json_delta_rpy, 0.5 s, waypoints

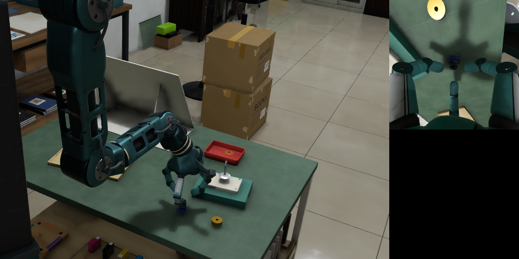R 405 70 52, 0 0 -100, -94 35 0, 44, tips 0 -30 136, 26 15 136, -26 15 136. Base. Camera -297 -812 871, 56 68 -47, 80 -60 7

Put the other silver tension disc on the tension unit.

{"arm": {"position": {"x": 0.5, "y": 0.6, "z": -53.3}, "rotation": {"roll": 0.0, "pitch": 0.1, "yaw": 0.0}, "grip": 0.29, "thumb": {"thumb_x": 0.0, "thumb_y": 0.1, "thumb_z": 0.0}, "index": {"index_x": -0.7, "index_y": -0.4, "index_z": -0.1}, "middle": {"middle_x": -0.1, "middle_y": 0.0, "middle_z": -0.1}}}
